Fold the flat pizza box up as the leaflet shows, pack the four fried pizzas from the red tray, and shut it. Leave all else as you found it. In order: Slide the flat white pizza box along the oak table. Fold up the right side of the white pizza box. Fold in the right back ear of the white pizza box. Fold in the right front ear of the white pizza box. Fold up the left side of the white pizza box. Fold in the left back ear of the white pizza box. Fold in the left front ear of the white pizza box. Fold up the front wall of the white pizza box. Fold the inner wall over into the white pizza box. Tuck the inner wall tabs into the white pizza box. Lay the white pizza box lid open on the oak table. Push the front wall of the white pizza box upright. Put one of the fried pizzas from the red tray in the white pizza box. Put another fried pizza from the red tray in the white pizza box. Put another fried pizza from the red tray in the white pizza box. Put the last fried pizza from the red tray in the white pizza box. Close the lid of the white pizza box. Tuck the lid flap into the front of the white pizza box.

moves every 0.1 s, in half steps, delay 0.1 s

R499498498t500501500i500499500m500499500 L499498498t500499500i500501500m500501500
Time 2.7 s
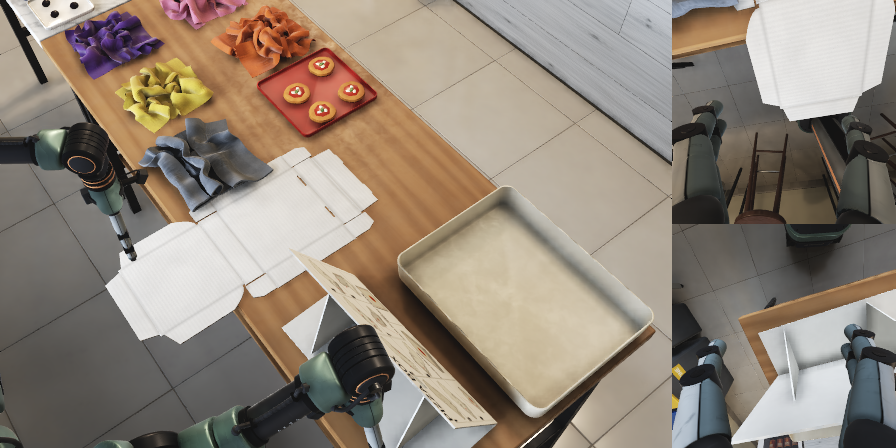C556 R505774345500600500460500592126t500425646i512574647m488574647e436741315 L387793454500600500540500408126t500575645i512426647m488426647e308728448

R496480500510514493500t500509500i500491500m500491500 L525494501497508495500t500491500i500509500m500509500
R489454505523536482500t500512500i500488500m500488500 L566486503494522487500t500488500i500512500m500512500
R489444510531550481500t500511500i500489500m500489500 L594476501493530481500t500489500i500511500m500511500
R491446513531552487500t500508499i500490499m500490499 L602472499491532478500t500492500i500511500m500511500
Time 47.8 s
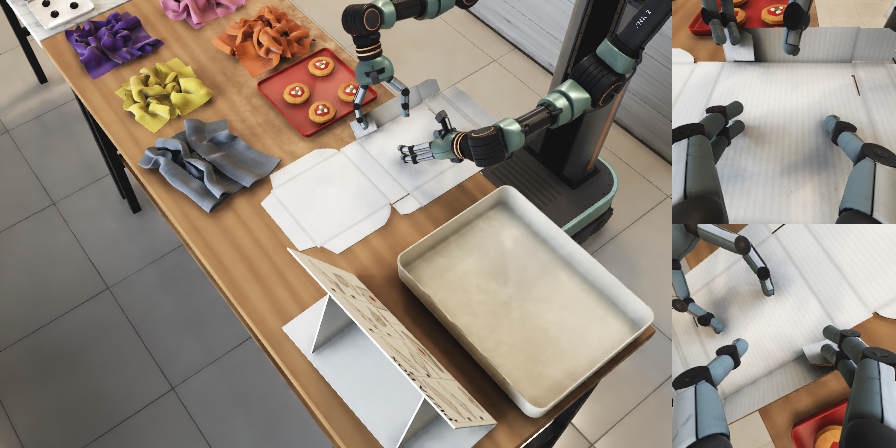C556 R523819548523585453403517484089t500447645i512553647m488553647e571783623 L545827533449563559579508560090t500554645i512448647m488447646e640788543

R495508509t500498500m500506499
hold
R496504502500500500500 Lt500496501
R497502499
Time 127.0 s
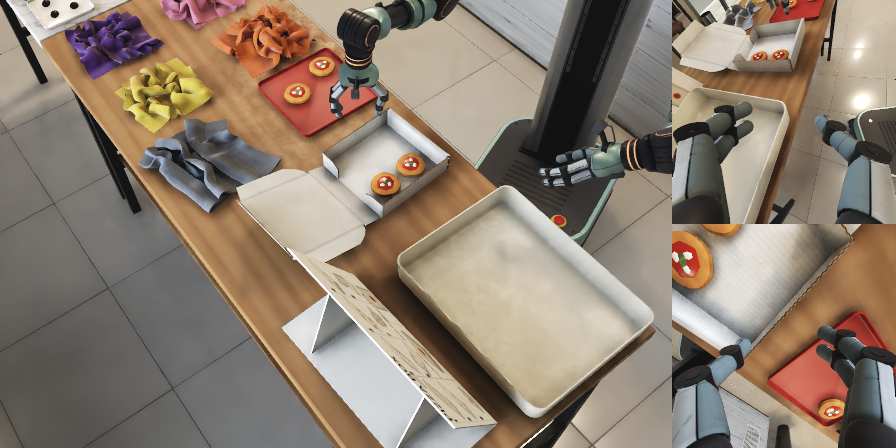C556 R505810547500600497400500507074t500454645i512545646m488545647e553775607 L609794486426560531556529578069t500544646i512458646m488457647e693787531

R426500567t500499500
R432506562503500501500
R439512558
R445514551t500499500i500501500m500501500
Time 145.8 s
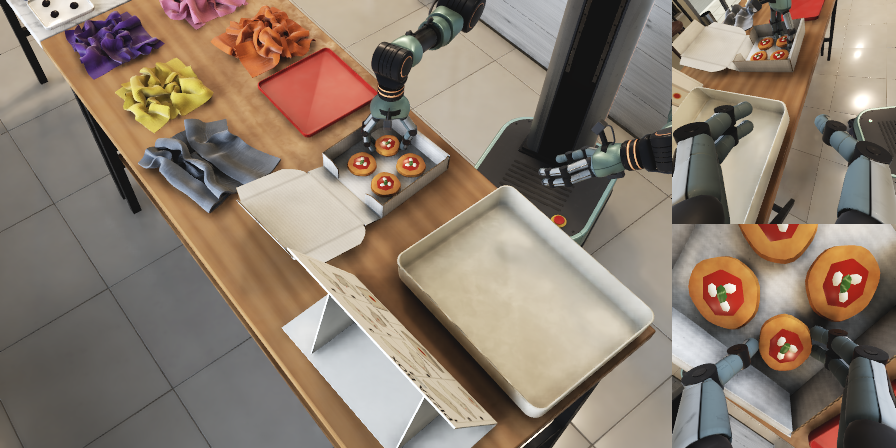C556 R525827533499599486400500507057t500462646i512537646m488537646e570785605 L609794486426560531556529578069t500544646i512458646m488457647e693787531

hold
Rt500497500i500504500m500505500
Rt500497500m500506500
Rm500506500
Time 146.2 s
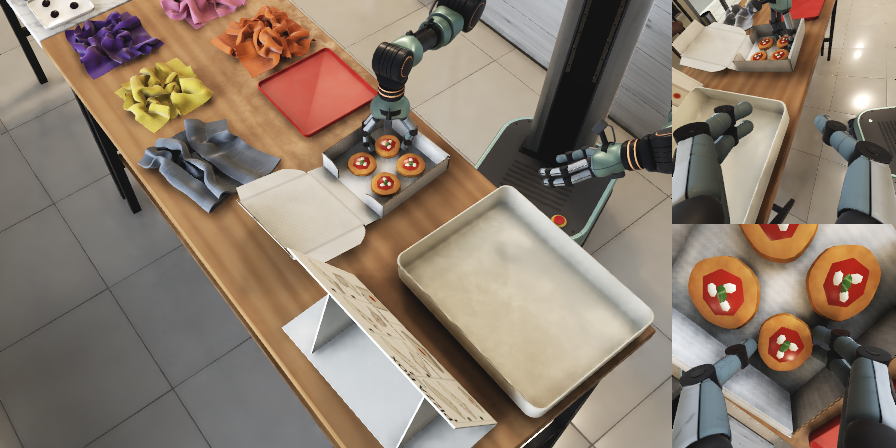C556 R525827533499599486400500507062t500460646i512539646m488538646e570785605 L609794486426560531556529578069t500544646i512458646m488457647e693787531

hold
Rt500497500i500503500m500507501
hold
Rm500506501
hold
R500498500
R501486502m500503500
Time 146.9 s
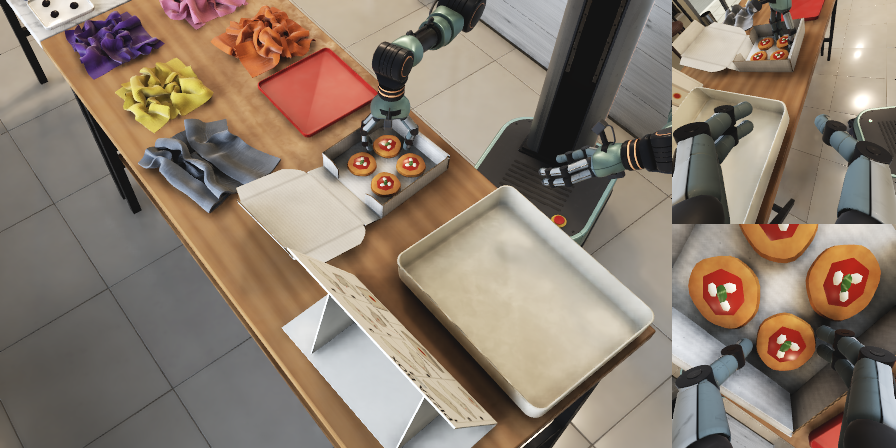C556 R525827533498599486400499507072t500456646i512544646m488546647e570785605 L609794486426560531556529578069t500544646i512458646m488457647e693787531

R501470502
R501448502m500497500
R501432502
R501426502m500496500
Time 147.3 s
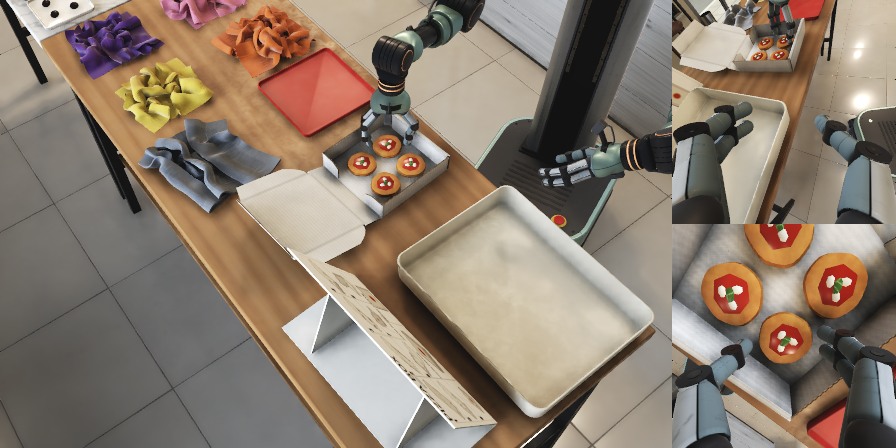C556 R525821533499599486400500507073t500455646i512544646m488548647e570784604 L609794486426560531556529578069t500544646i512458646m488457647e692787531

R501428502
R501446502
R501466502
R501482502
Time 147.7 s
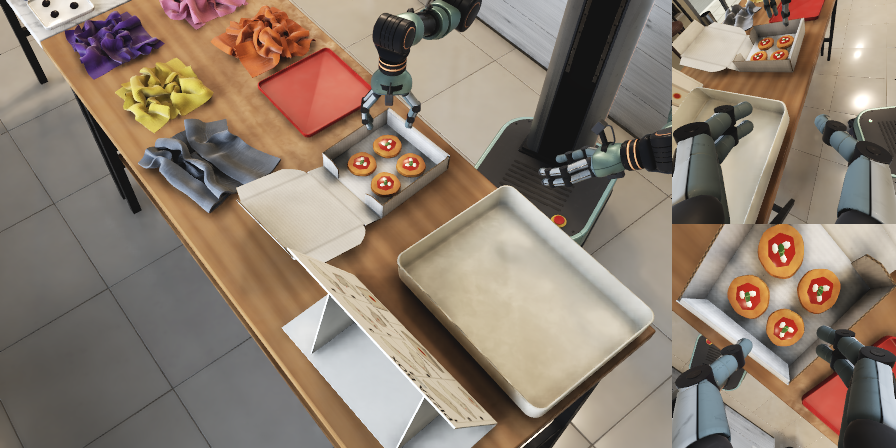C556 R525806533499599486400500507072t500455646i512544646m488544647e566781601 L609794486426560531556529578069t500544646i512458646m488457647e693787531

R501492502
R501496502
hold
hold
hold
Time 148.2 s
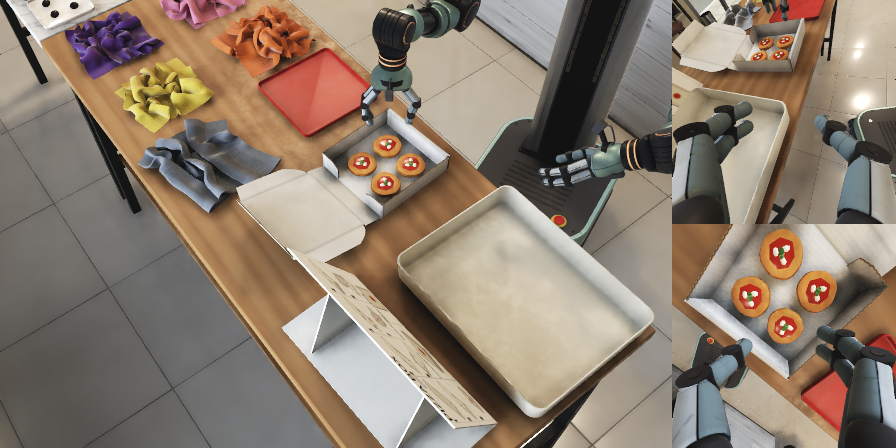C556 R525804533499599486400500507071t500455646i512544646m488544647e566780601 L609794486426560531556529578069t500544646i512458646m488457647e693787531

B503498495
B513491482
B526482465
B536474450
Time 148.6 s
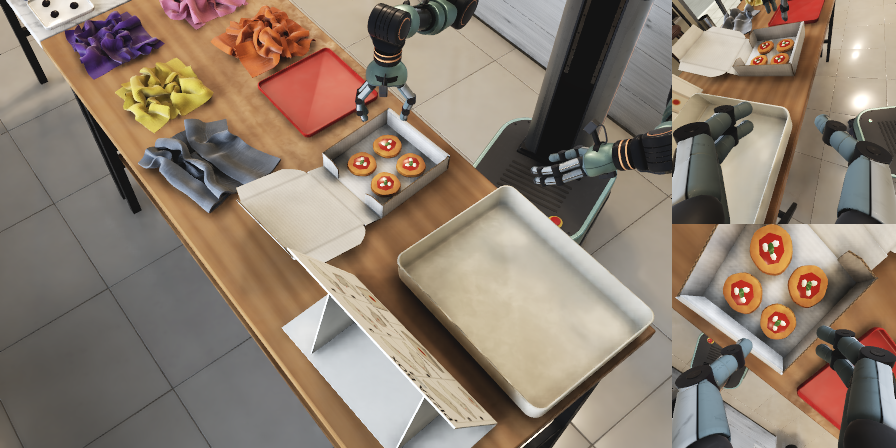C556 R520803537497599486401499511071t500455646i512544646m488544647e563780602 L602793487427559533558529576069t500544646i512458646m488457647e688787529

R487508500 B542469440
B543468439
B538472447
B530478457
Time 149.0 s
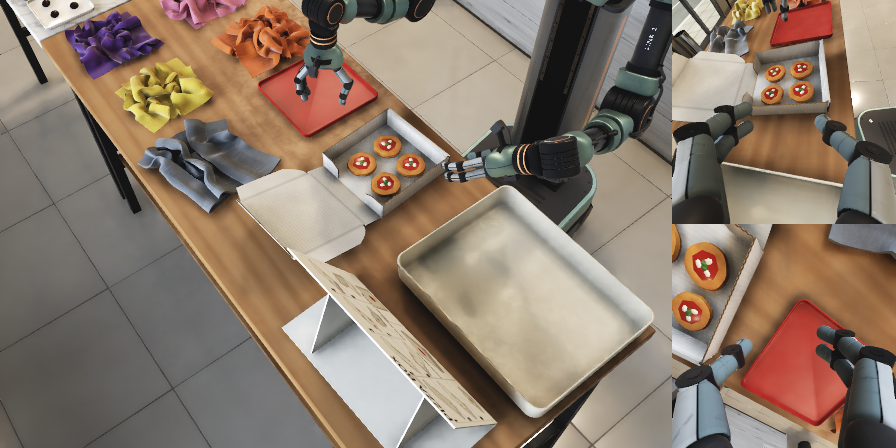C556 R483805555497599487404500528072t500455646i512544646m488544647e542780612 L555794492434560546571528565069t500544646i512458646m488457647e652787519

B518487473
hold
hold
hold
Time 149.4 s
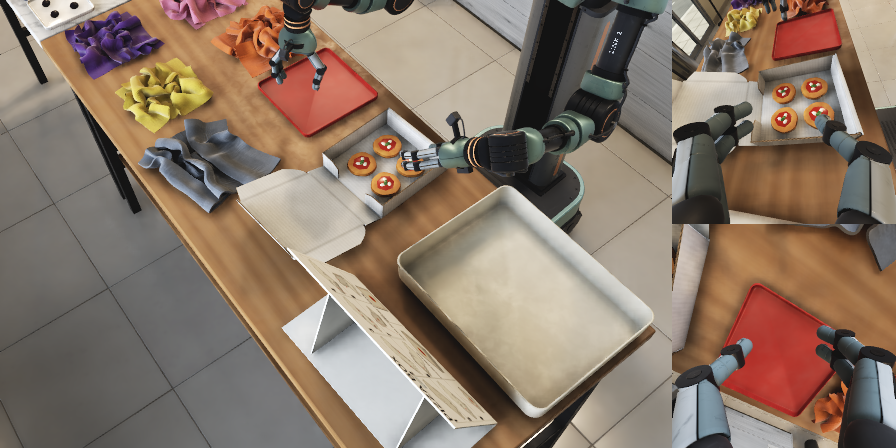C556 R472805565495599487406500534072t500455646i512544646m488544647e531781619 L540794497438560550575529559069t500544646i512458646m488457647e634787517

hold
hold
hold
hold
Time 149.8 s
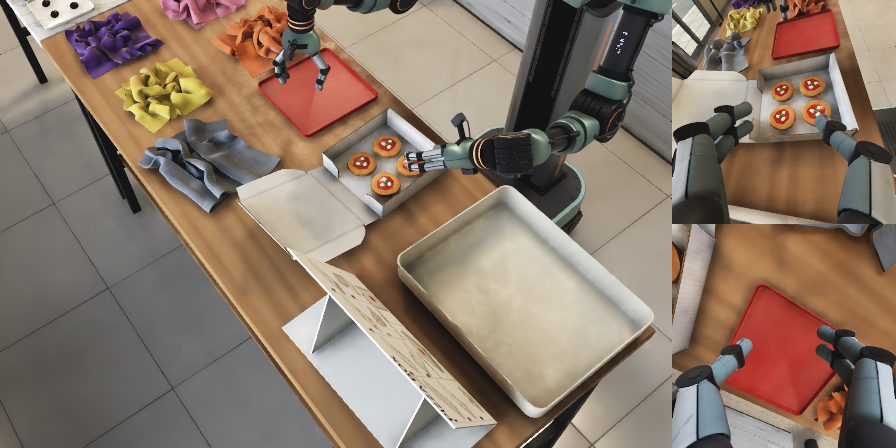C556 R473804564495599487406500534072t500455646i512544646m488544647e532780618 L541794496437560550575529560069t500544646i512458646m488457647e634787517

hold
hold
hold
R498500477492510502500 L483506488510478488500
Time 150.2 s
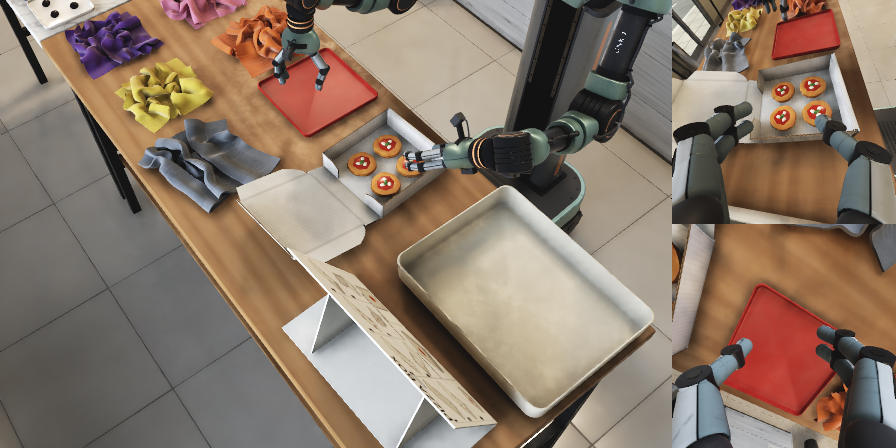C556 R473804564495599487406500534072t500455646i512544646m488544647e532780618 L541794497437560550575529560069t500544646i512458646m488457647e634787517

R493502454485520501500 L466512472519458475500
R494500447482524500500 L462512467524450471500
R495500444482526500500 L462512467524446473500
R496498446482524500500 L465510470524448475500
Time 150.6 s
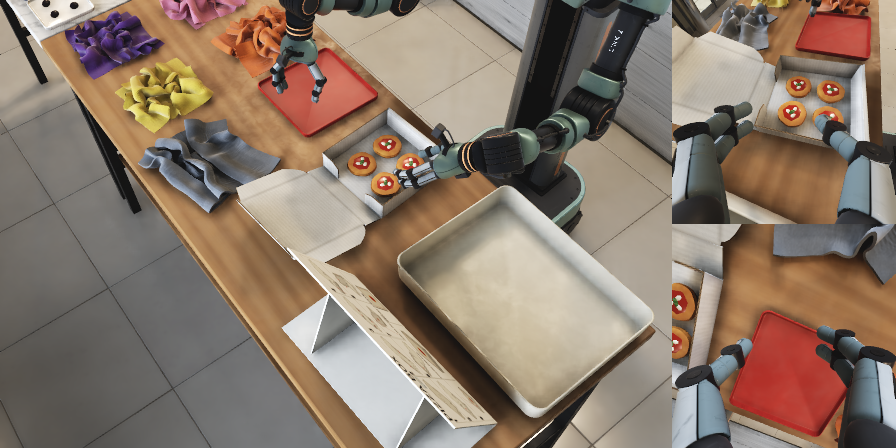C556 R472805553492597477413505549072t500455646i512544646m488544647e533779614 L533797489434565538552504585069t500544646i512458646m488457647e628785518

R498496445479524499500 L465508470524446475500
R498494445479526499500 L466508472524446477500
R498496450481524498500 L466508472523446480500
R501494446480524496500 L466506472523444482500
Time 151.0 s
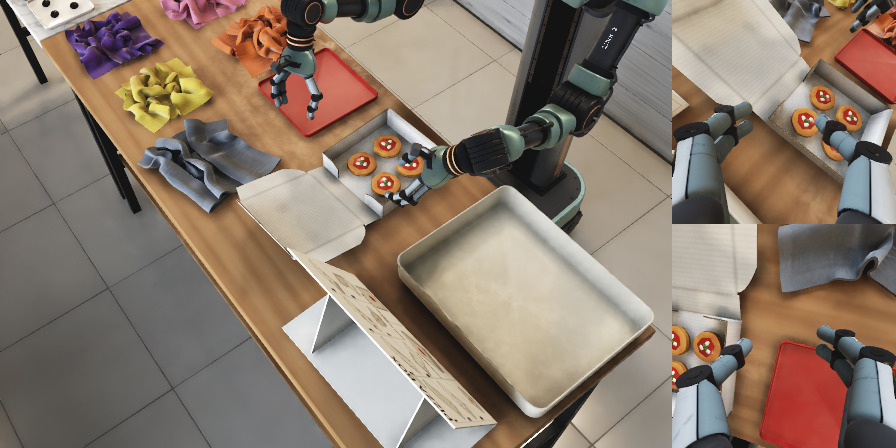C556 R471804542488593466423513562072t500455646i512544646m488544647e534779611 L526799483434571525518483597069t500544646i512458646m488457647e623784519

R501492446479524494500i500499501 L469504473523442484500
R502490445479524494500m500499500 L469502473523442487500
R503490447479524493500 L468500475521442488500
R504488449479524493500 L471498476522442490500
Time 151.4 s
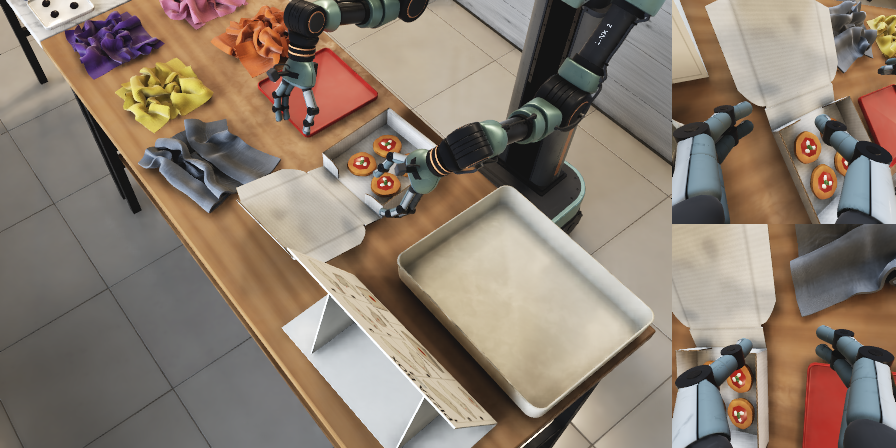C556 R471803529485588455436526572071t500455646i512543647m488544647e536777606 L519801476435575509474466590069t500544646i512457646m488457647e616781520

R504488449479522493500 L472496478521442492500
R504488454480520492500 L474494479518448496500
R506488462483518493500 L479494484514456497500
R506490475489512496500 L486494489510468497500
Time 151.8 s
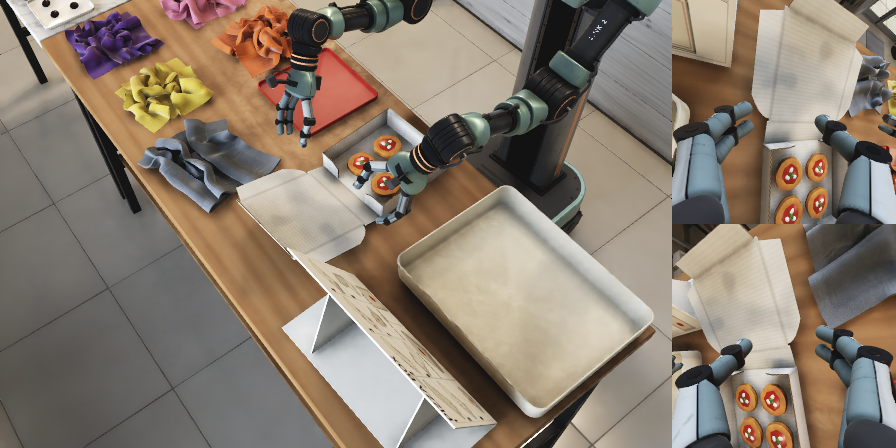C556 R471801518482582445451541577071t500455646i512543647m488544647e538776603 L513800471438578495439456566069t500544646i512457646m488457647e609777522

R504494485495506498500 L493494495506480499500
R501494493496504497500 L497496499503490501500
R502496499497502499500 L498498501500496500500
L501498502
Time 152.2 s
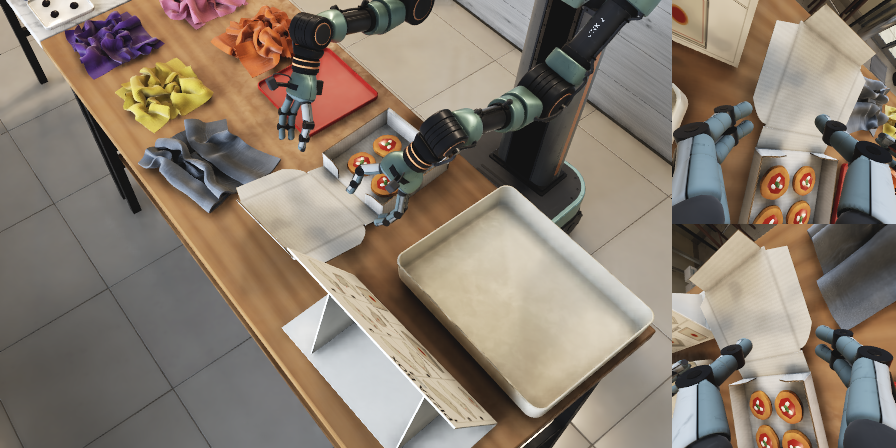C556 R471800515481579442456545577071t500455646i512543647m488544647e538775601 L511800469440579490431454556069t500544646i512457646m488457647e606776523

hold
hold
R503498501
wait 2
R483520488497498504500t500502500i500499500m500499500 L489520486497500504500
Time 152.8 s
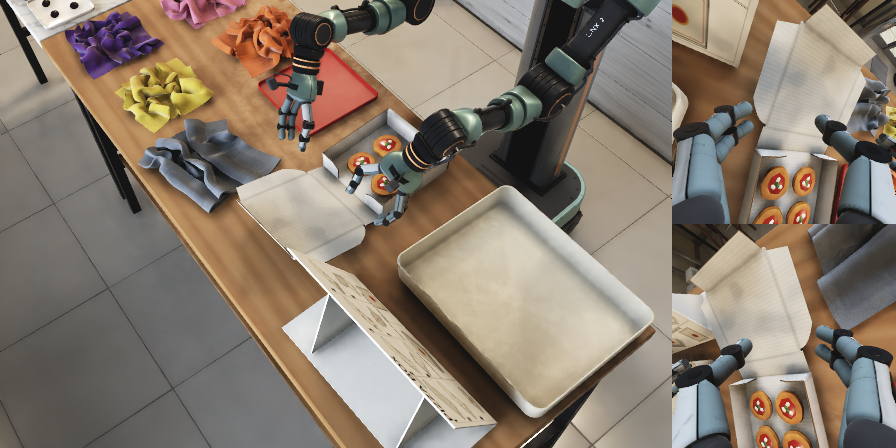C556 R471800515481579442455546577071t500455646i512543647m488544647e539775601 L511800469440579490430455556069t500544646i512457646m488457647e606775523

R467542474494498505500t500506499i500496499m500496499 L474542468496502506500m500501500
R461552470494498505500t500503500i500498500m500498500 L467552460495502507500
R461550470495498507500t500499500i500500499m500499500 L467550460495502507500t500499500i500501500
R463546474495498507500t500498500i500501500 L472546465495502507500
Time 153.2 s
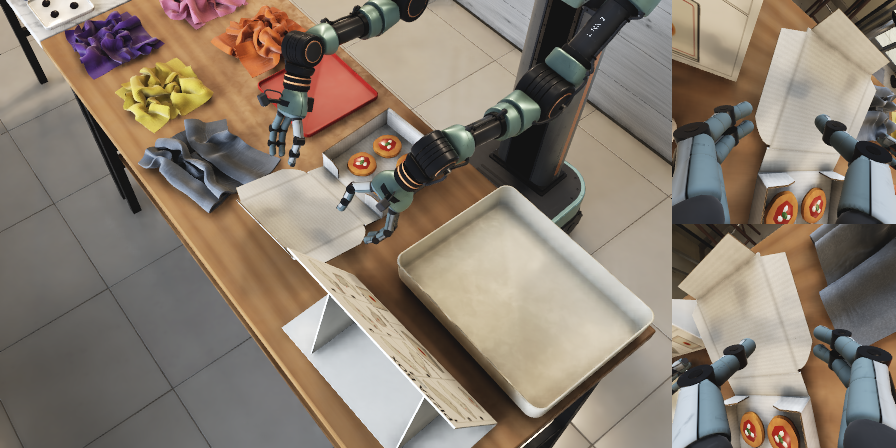C556 R464809509479577439453547575065t500459645i512540647m488541647e535772600 L505809463437577488433454558069t500544646i512458646m488458647e605772520

R466542476492498506500t500499500 L474540468495502509500m500501500
R480532481492494506500 L480532481495504509500t500497500i500502500m500502500
R499518485492490506500t500501500i500499500m500499500 L488518497494508510500t500499500i500501500m500501500
R517512485486484509500t500503500i500498500m500498500 L489512519491518513500t500497500i500502500m500502500
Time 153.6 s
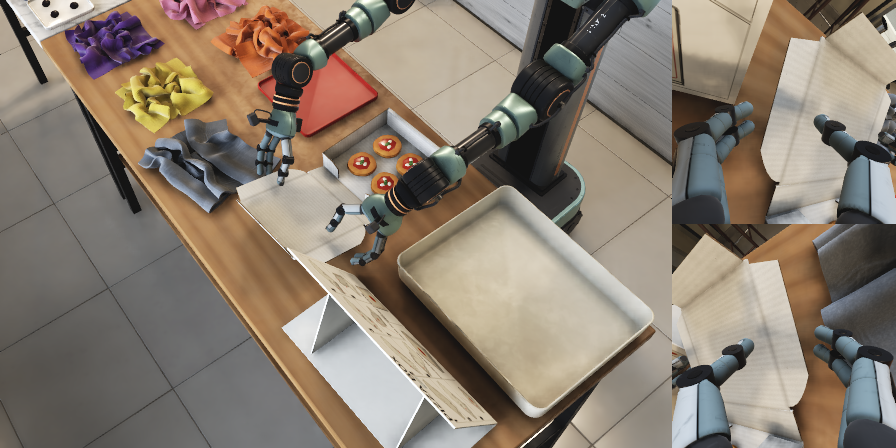C556 R458818503479572434448548570067t500457645i512541647m488541647e528763597 L499818457432572488438451561066t500542646i512459646m488459647e601764514

R533512482482474513500t500508499i500494499m500494499 L488512535490528520500t500492499i500507500m500506500
R533496486485468514500t500505500i500496500m500497500 L490496534490530516500t500496500i500503500m500503500
R521468492495468513500t500512499i500491499m500491499 L495468522487530506500t500489498i500509499m500509499
R508440498505472511500t500498500i500500501m500500501 L499440512488528497500t500502500i500499500m500501500
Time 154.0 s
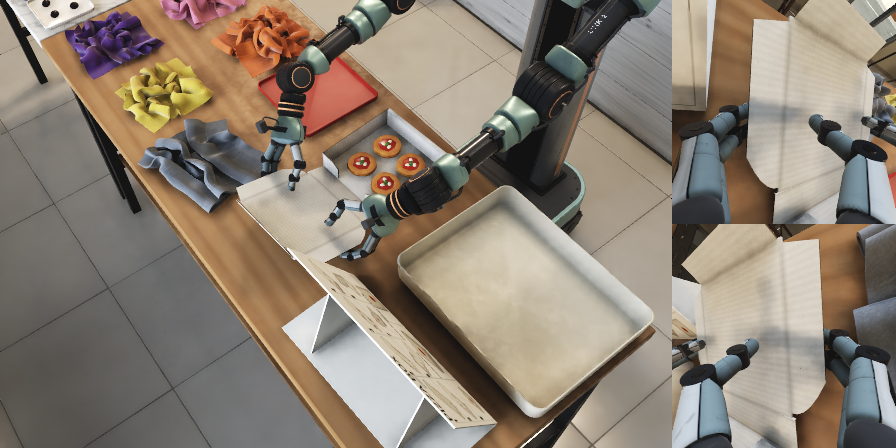C556 R464818499486564424431549553057t500464645i512537646m488537646e528764598 L495818462423564497456451575057t500536645i512463646m488462647e602765514

R504424505512474510500t500498500i500500501m500499500 L503424505488526490500t500501500i500501500m500501500
R503420507517476512500t500496501 L505420502488526484500
R506428508520478513500t500500501i500499500m500499500 L509430505485522483500m500501500
R508436507522480514500t500504500i500497499m500497500 L512436506481520480500t500497500i500502500m500503500
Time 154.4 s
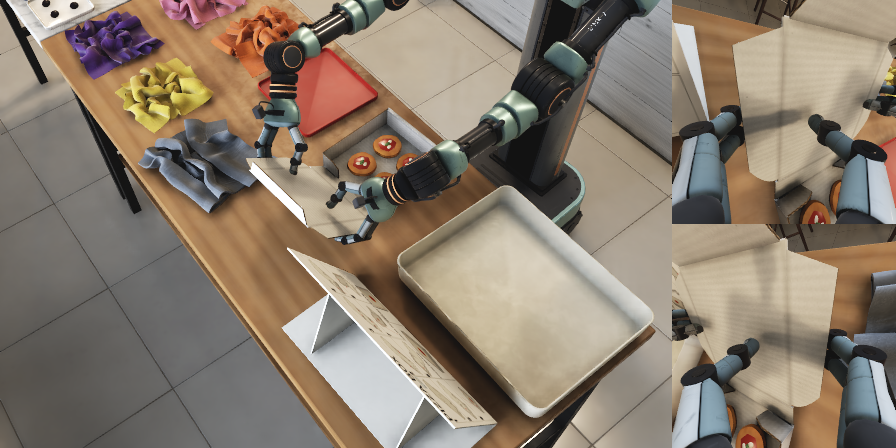C556 R464803500495570429418538543055t500463645i512536647m488535647e526760596 L496803463429570505469462587055t500536645i512464646m488465646e600760511

R510444511524482517500t500513498i500490498m500490499 L511444508481518478500t500488498i500509499m500509499
R510446511525482519500t500502500i500498500m500498500 L511446508479518479500t500480495i500515497m500515497
R510448511524482517500t500512498i500490499m500490499 L513450509479518479500t500473491i500522495m500522494
R512456510526496516500t500498501i500500501m500500501 L511456513480504477500t500483495i500515497m500516496
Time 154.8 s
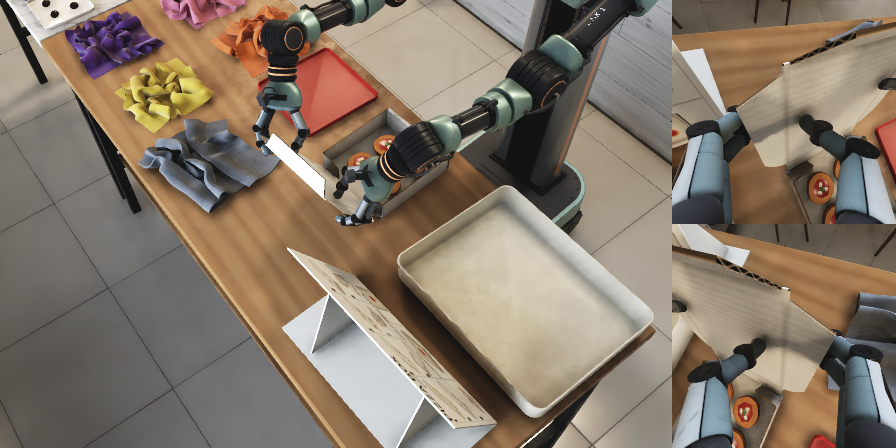C556 R465792501494581442409519536043t500471645i512530646m488530646e526754592 L498792464441581503477480595030t500522642i512475645m488475645e596755511

R517470507528516516500 L507468514481484474500t500515505i500492503m500492503
R523480502528534516500 L505478520481466474500t500522507i500485504m500487503
R526486499527544514500t500497500 L502486523483454475500t500525507i500484504m500487503
R526490494524550508500m500499499 L500490527489450477500t500517503i500490502
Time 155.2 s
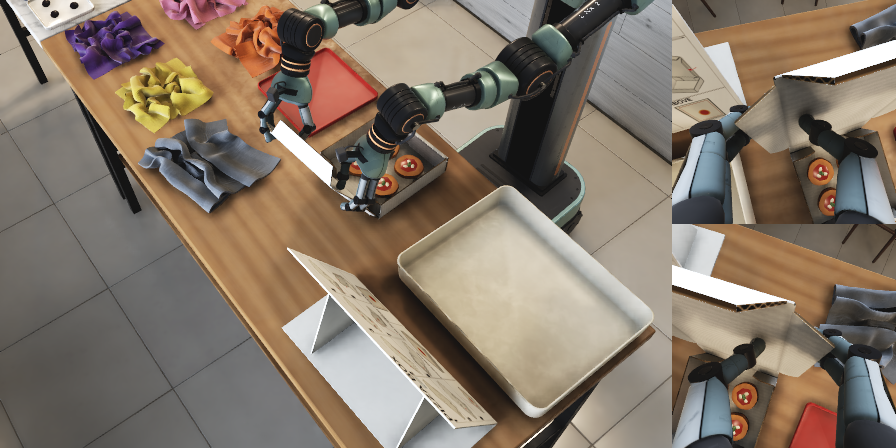C556 R468786503478590461414501551044t500471645i512531647m488533648e531752586 L500786466459590484462499592043t500529645i512470647m488468647e590752517

R528490489519550502500t500497501m500496498 L494490529496450482500
R527492487510538497500m500494498 L490492529500460491500t500491498i500508498m500510497
R528494484501526497500t500495502i500499500m500492498 L485492529502474499500t500475494i500520496m500521495
R526498485496514497500t500500501i500498499m500496498 L486496527t500464488i500528492m500531492
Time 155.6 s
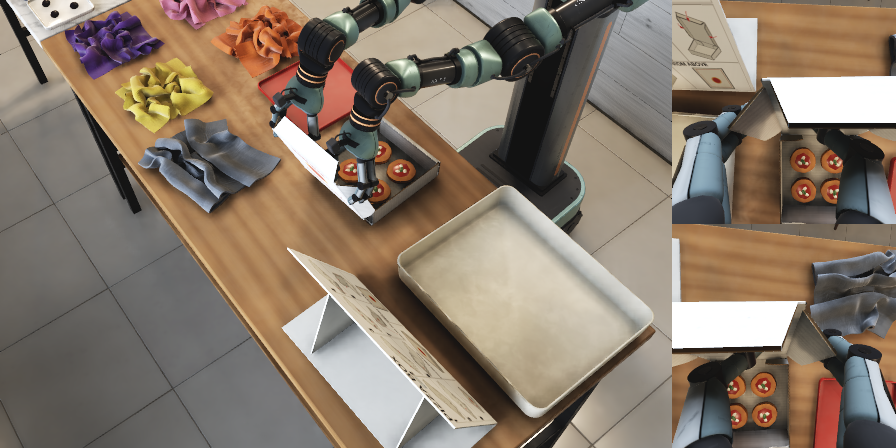C556 R472785502469593480433493574047t500470645i512531647m488537647e535743579 L499785470476593472436506577053t500534646i512467647m488461648e584745523

R523498487t500507499i500494499m500491499 L489498523501496502500t500470487i500525492m500532491
R519498489t500514496i500487497m500484497 L491500522t500515504i500495501m500506500
R517500489t500522492i500474494m500474495 Li500489503
Rt500525489i500467491m500468493 Li500488502m500498501
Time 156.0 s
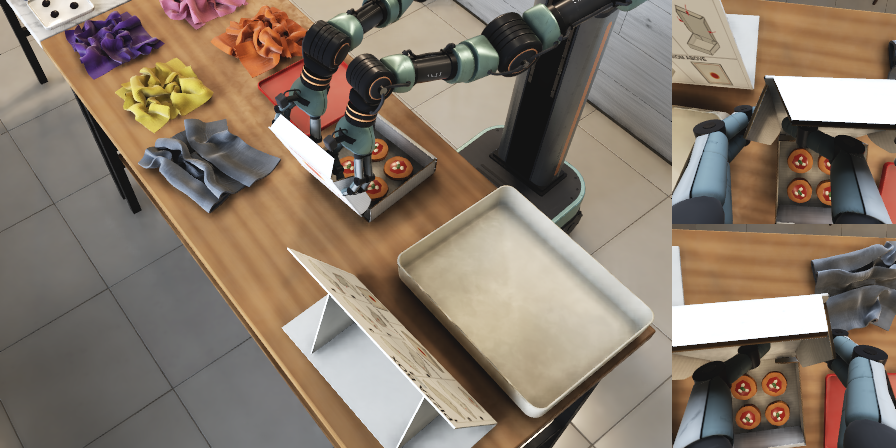C556 R473784500468593481436494577041t500479643i512536647m488538647e536741578 L498785472477593471433506574026t500514641i512474646m488469647e583743524

Rt500486504i500497500m500493501 Lt500511502i500495500m500507499
Rt500478507 Lt500507501i500501499m500513498
R503498505500500500500i500505501m500503502 L505498502500500500500t500506501i500504500m500517498
R499498507 Li500505500m500519497
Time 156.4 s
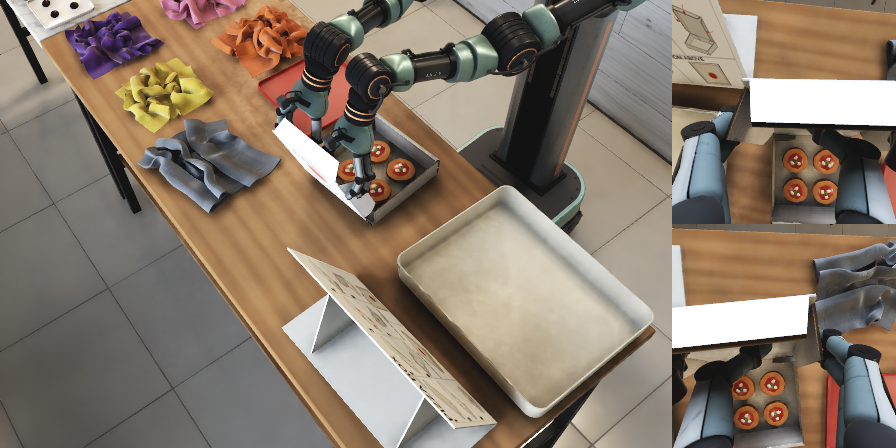C556 R474785500468593481436494577041t500474645i512532647m488534648e536740577 L498785473476593471434506575052t500531645i512464647m488459648e583743525

Rm500494499 Li500505500m500519497
Rm500493498 Lm500518496
Ri500499500m500491498 L501500506t500498501m500519496
Ri500498500m500490498 Lt500497500m500519495
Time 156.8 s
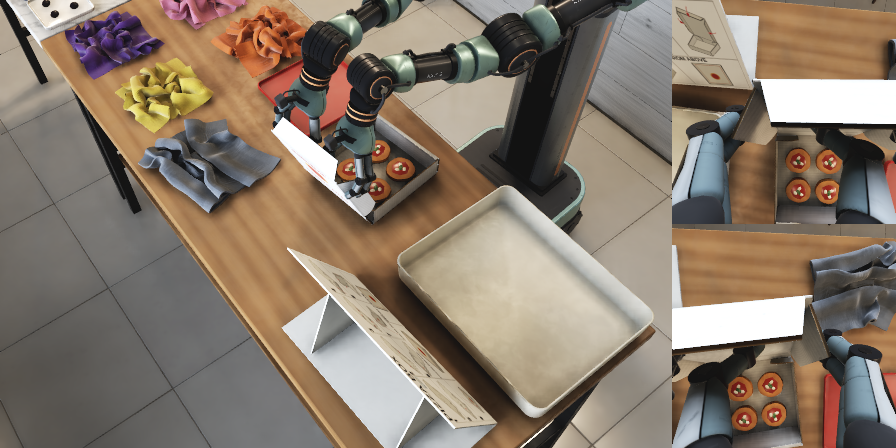C556 R473785501468593482436493577046t500470646i512531647m488535648e536740578 L498784472477593471434507575052t500535646i512469647m488465648e583743524

Rm500489498 Lt500495500m500519495
R509498500m500488497 Lm500519495
R515500495497500499500m500488497 L495502513501498502500t500494500m500519495
R522500491495498498500i500498499m500487497 L492502520503498505500m500519495
